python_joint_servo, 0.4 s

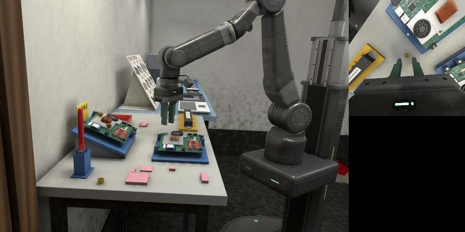R joints 16 28 88 0 64 -125, 489 -186 58, 0 1 -100, 94 33 1, 28. Torso joints 301. Camera 988 629 309, -53 -82 -24, -84 53 4
arm.servo_j([0.271, 0.493, 1.528, 0.007, 1.117, -2.184])
arm.gripper.move(0.028)
torso.move(0.301)

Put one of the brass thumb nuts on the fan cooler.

arm.servo_j([0.274, 0.507, 1.539, 0.005, 1.094, -2.196])
